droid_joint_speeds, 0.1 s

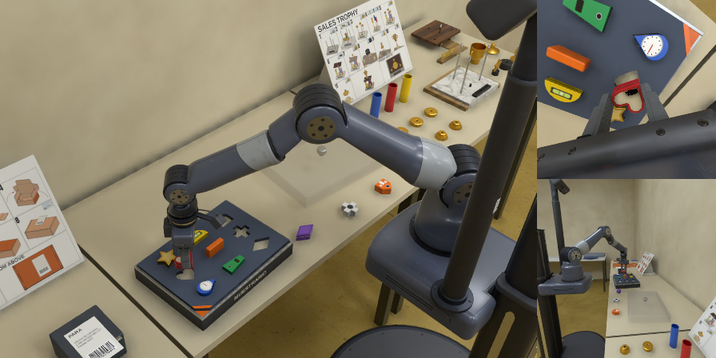R joints -48 67 50 0 62 0, 465 456 114, 0 0 -100, -75 66 0, 41. Torso joints 556. Base. Camera -380 1050 1232, 53 -54 -65, -70 -71 2

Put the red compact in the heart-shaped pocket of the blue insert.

[0.00, 0.10, -0.01, 0.00, -0.08, -0.09, 0.71, 0.000, 0.000, 0.000, 0.00]
